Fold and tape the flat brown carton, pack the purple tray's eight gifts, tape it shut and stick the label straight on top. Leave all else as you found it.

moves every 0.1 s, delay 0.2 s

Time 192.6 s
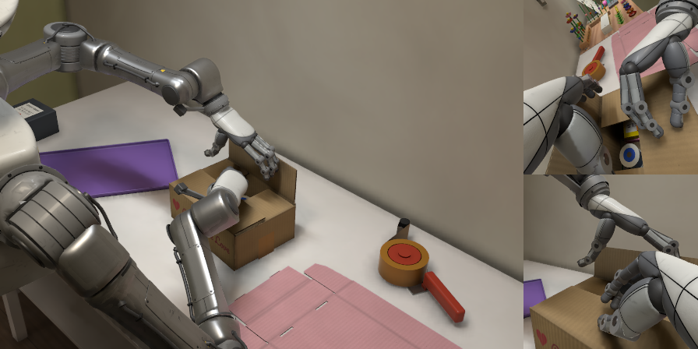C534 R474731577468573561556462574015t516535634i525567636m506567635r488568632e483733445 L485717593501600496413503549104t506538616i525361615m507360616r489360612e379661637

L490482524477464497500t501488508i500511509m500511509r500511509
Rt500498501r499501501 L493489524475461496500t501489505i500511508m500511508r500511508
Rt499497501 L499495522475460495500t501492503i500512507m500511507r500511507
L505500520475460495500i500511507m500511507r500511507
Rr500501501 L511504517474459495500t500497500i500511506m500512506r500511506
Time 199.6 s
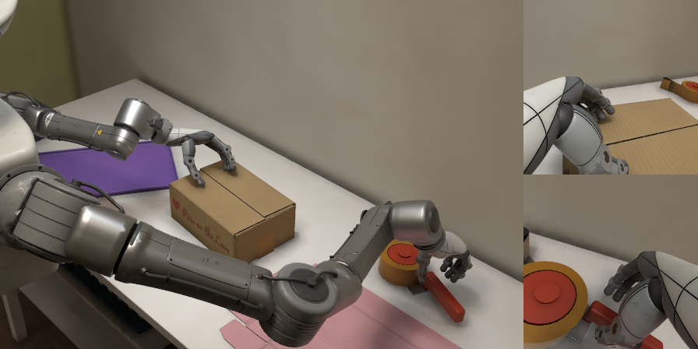C534 R594750530495599511592500540045t514520634i525582635m506581635r489582631e513693448 L473730599547576456423511437070t512490634i525404636m506404635r491405631e343707627

Rm500495500r500495500
R499499501t501505500i500495500m500495500r500495500
Rt501504500i500495500m500495500r500495500
Rt501504500i500495500m500495500r500495500
R499499500t501504500i500495500m500495500r500495500
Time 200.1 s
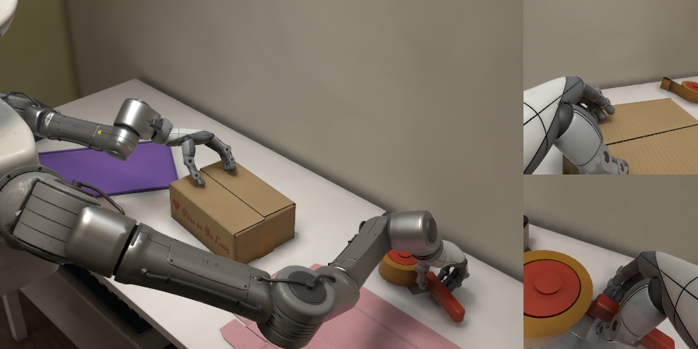C534 R594753530495599511592500540031t515527634i525575635m506574635r489575631e512694448 L473730599547576456423511437070t512490634i525404636m506404635r491405631e343707628

Rt501504500i500495500m500495500r500495500
Rt501504500i500495500m500495500r500495500
Rt501504500i500495500m500495500r500495500
Rt500499500i499500500m500498500r500495500
Rt501509498i499495499m500498499r500496500
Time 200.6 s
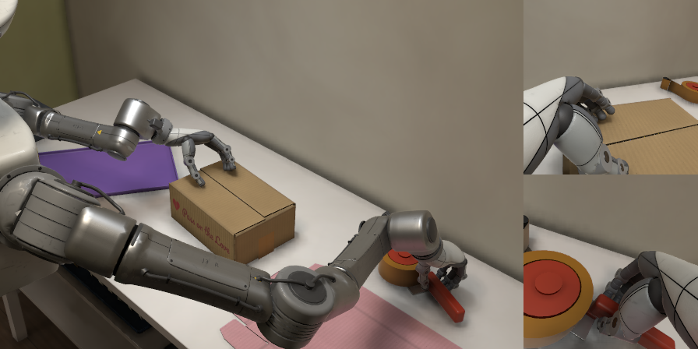C534 R594753529495599511592500540020t515532634i525569636m506568636r489568631e512694448 L473730599547576456423511437070t512490634i525404636m506404635r491405631e343707628

Rt502520493i498490496m500496497
Rt503530489i498485495m500493497r500496498
R498496501499497497500t503528489m500493497r500495498
R496489504497491490500t503527490i499485495m500492497
R494482506496486483500t502527490
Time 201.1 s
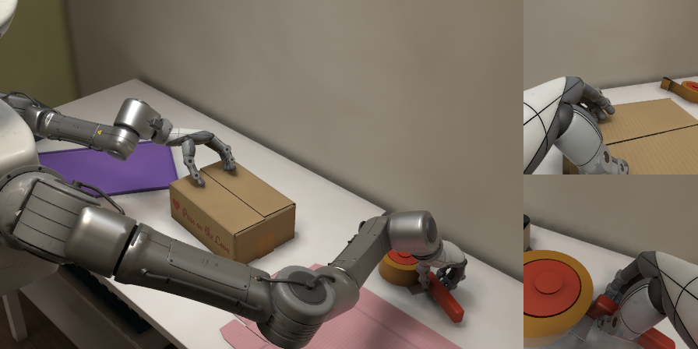C534 R593753529497599511591499541017t516534634i524567635m507566635r489565631e512694448 L473730599547576456423511437070t512490634i525404636m506404635r491405631e343707628

R492479507495484481500t502527490
R490480507495483481500t502527490i498484494
R489480507495483480500t502527489
R488479507495483480500t502527489
R486479508495483481500t502527489
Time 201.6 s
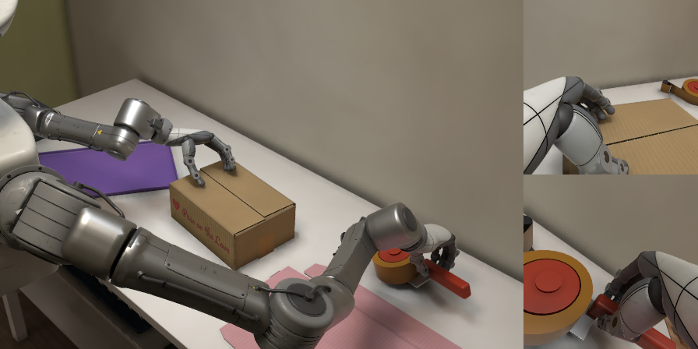C534 R591744533528596505572476565017t516534634i525567635m507566635r489564631e511694439 L473730599547576456423511437070t512490634i525404636m506404635r491405631e343707628

R486478508495483481500t502527490
R488479509495484481500t502527490
R490477510495484481500t502527489
R490475511495483481500t502528490i498486495r500497499
R488473510495483481500t502528490
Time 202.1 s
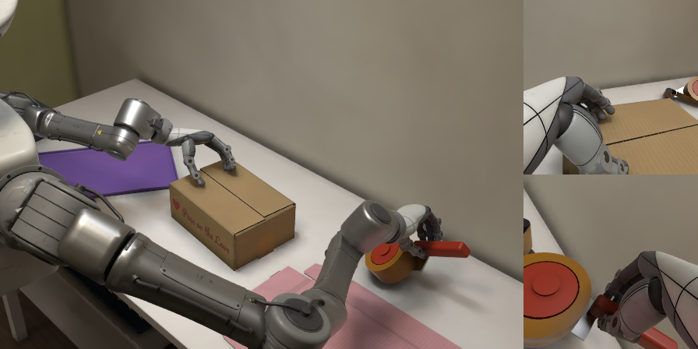C534 R586732537558581509538463585017t516533634i525567635m507565635r489564631e510695432 L473730599547576456423511437070t512490634i525404636m506404635r491405631e343707628

R483470510495483481500t502528490
R476469509495484482500t502528489m499494498
R467470508495483482500t502528489r500497499
R460472506495483481500t502528489e498490483
R453475505495483481500t502528489
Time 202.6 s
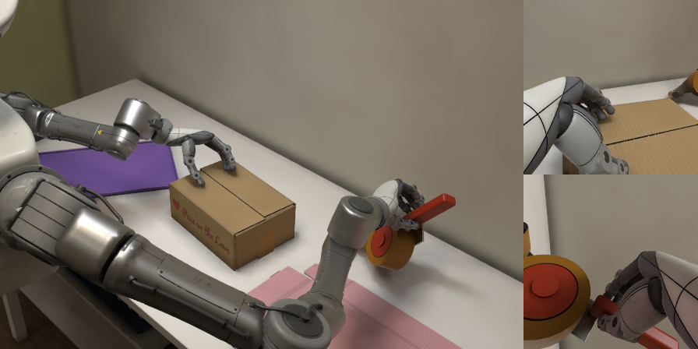C534 R577716543578558523497466594017t516533634i525566635m506566635r489564631e509691425 L473730599547576456423511437070t512490634i525404636m506404635r491405631e343707628

R448477505495484482500t502528489m500493497
R443481504495484482500t502528489
R439484503495483481500t502528489
R437487501495483481500t502528490
R436489500495483481500t502528490
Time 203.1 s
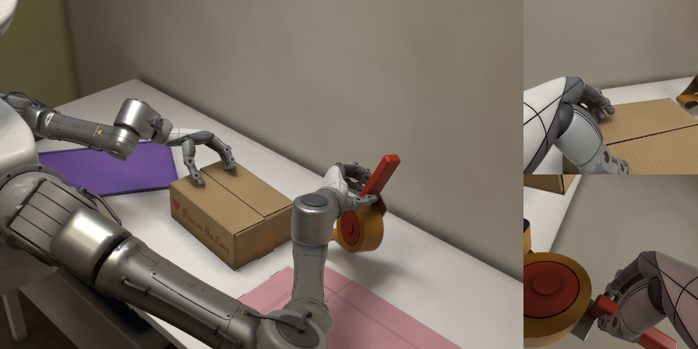C534 R546704546584529546457485589017t516533634i525567635m506566635r489564631e506688416 L473730599547576456423511437070t512490634i525404636m506404635r491405631e343707627

R436493499494483481500t502528490
R441495499495486484500t502528489
R449496499497492491500t502528489e503491499
R462497500t502527489e504494503
R480498500t501527489e503497503
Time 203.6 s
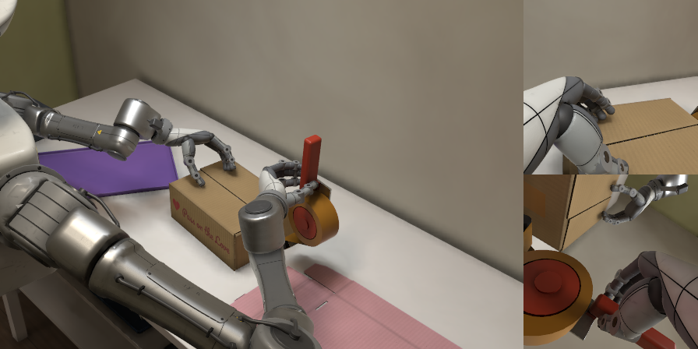C534 R518700546578512562437505578016t516534634i525567635m506566635r489564631e505684411 L473730599547576456423511437070t512490634i525404636m506404635r491405631e343707628

Rt501527489i498484494e501499502
Rt501527490
Rt501527490
Rt501527490
Rt501527489
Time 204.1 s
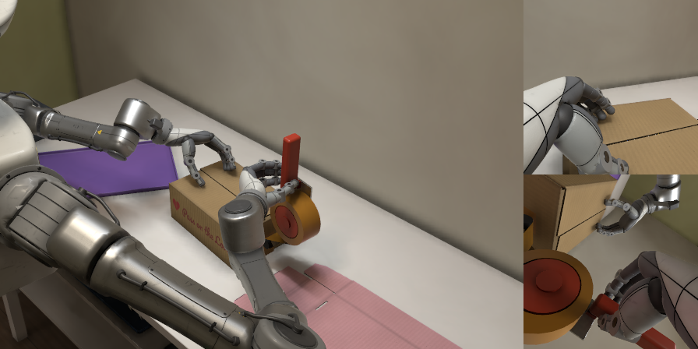C534 R513700546577512562437505577016t516534634i525567635m506566635r489564631e506684411 L473730599547576456423511437070t512490634i525404636m506404635r491405631e343707628

R499499501t501527490
R499499502t501527490
Rt501527490
Rt501527490
Rt501527490
R499499501t501529488i498483494
R492500513502498503500t502536484i498479492m499490496r500495498
R482502528505495508500t502536484
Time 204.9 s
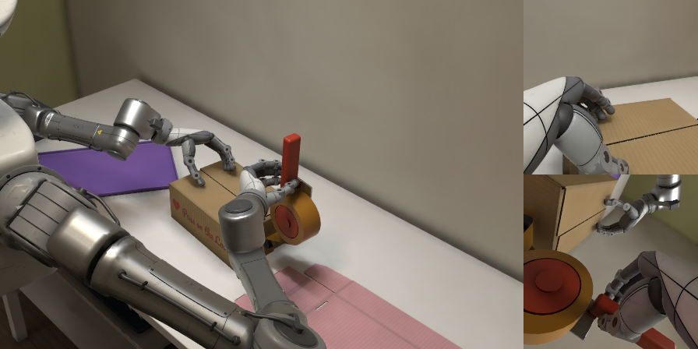C534 R513700546577512562437505577016t516534634i525567635m506566635r489564631e506684412 L473730599547576456423511437070t512490634i525404636m506404635r491405631e343707628

R481502528510495511500t502537483 L499505502
R487500516514498513500t503537483i497482493
R492498507516499514500t503538483i496485494r500491497 L499505501500500500500
R494496504516500513500t503540482i497488494r499489496
R494490504511500509500t503541482i497490496e479535506
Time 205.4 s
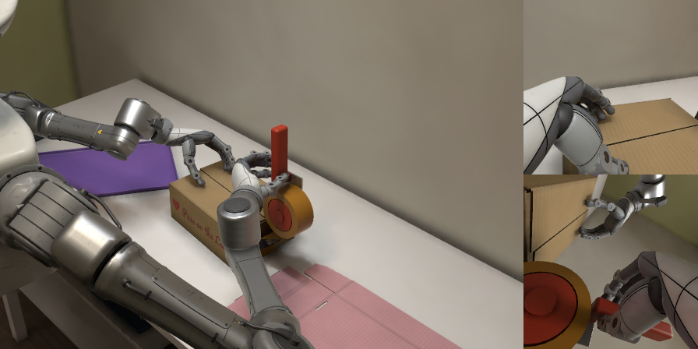C534 R508701556572515568434484574017t515531634i526562634m506566635r490570633e500704419 L473730599547576456423511437071t512491634i525404636m506404635r491405631e343707628

R494483505505500504500t504542482i498492497e500504506
R492477508501499500500t504542481i498493497e516482510
R489476511499499499500t504542482r498486495e522474515
R481479519494499495500t504542482e531460528
R474484527488499489500t504543482
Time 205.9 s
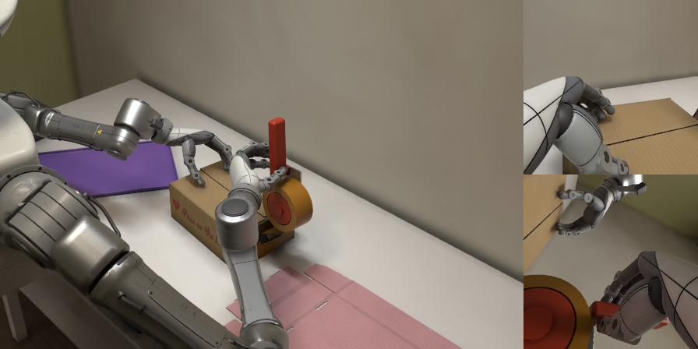C534 R506695558571514569435475572018t515529635i524560634m506567636r491572633e504701422 L473730599547576456423511437070t512490634i525404636m506404635r490405631e343707628

R469490534482499485500t504543481
R466497537479500483500t504542481i499493497
R466502536479500483500t504542481
R468505533481499485500t504542481
R472506528485499488500t504542482
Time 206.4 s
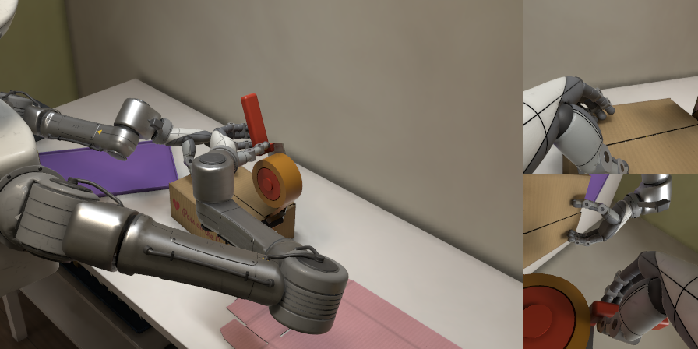C534 R494691572576515564435518574018t515530634i525560634m506567636r491572633e519673454 L473730599547576456423511437070t512491634i525404636m506404635r490405631e343707628

R475505524489500492500t504542482r498487495
R478505520494500496500t504541482e493494540
R481504517498500500500t504541482e492499531 L498504501t499503500
R485503514t504541482r499488496 L485494502504500500500t499507499i500496499m500496500r499495500
R487502512502500503500t504541482 L468482503510499499500t497517498i500487498m500487499r499487499
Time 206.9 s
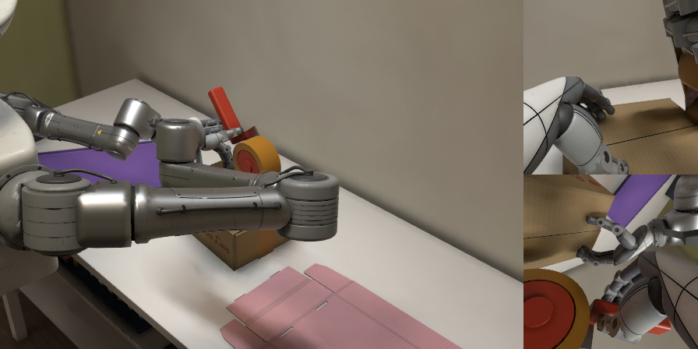C534 R481694586578514560441547566017t515531634i525562634m506567636r489571632e517664481 L472730599548576455423511437070t512490634i525404636m506404635r490403631e343707627

R487501511t504541482 L453479495520498497500t497522497i500480497m500480498r500482497e463492499
R486500511t504541482r499488495 L446486485530497496500t497518496i500483497m500483497r500484497
R484501514503500503500t504541482i499492497 L453505474537497496500r500490498
R483501518504500504500t504541482m500489495 L466525466538496496500e484549462
R480502523t504541482r499489496 L473537466535496496500e486550457
